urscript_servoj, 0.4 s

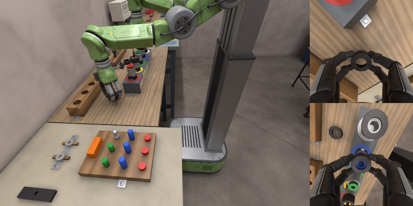R joints -18 -40 79 70 126 140 -53, 392 -94 995, 0 0 -100, -96 -30 0, 31, tips 19 -24 145, 18 23 146, -18 23 145, -18 -24 146. L joints 14 -21 71 43 37 -112 -21, 468 292 900, 0 0 -100, -72 70 0, 31, tips 19 23 146, 18 -24 146, -18 -23 146, -18 23 146. Torso joints 830. Base. Camera 191 822 1304, 12 -76 -64, -99 -10 -7
servoj([-0.3184, -0.6991, 1.3861, 1.2201, 2.1984, 2.4502, -0.9272]) # right
rq_move(193) # right
set_thumb([0.019, -0.024, 0.145]) # right
set_index([0.018, 0.023, 0.146]) # right
set_middle([-0.018, 0.023, 0.145]) # right
set_ring([-0.018, -0.024, 0.146]) # right
servoj([0.2376, -0.3659, 1.2309, 0.7418, 0.6406, -1.9617, -0.3653]) # left
rq_move(192) # left
set_thumb([0.019, 0.023, 0.146]) # left
set_index([0.018, -0.024, 0.146]) # left
set_middle([-0.018, -0.023, 0.146]) # left
set_ring([-0.018, 0.023, 0.146]) # left
set_torso([0.830])
set_base([0.000, 0.000, 0.0000])

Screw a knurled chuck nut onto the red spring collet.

servoj([-0.3185, -0.5970, 1.2064, 1.3674, 2.0821, 2.5968, -0.1185]) # right
rq_move(223) # right
set_thumb([0.019, -0.009, 0.140]) # right
set_index([0.018, 0.002, 0.138]) # right
set_middle([-0.018, 0.003, 0.138]) # right
set_ring([-0.018, -0.002, 0.138]) # right
servoj([0.1391, -0.5200, 1.5510, 0.6763, 0.7193, -2.1075, 0.4691]) # left
rq_move(222) # left
set_thumb([0.018, 0.008, 0.140]) # left
set_index([0.018, -0.003, 0.139]) # left
set_middle([-0.018, -0.002, 0.138]) # left
set_ring([-0.018, 0.002, 0.138]) # left
set_base([0.000, 0.000, -0.0001])
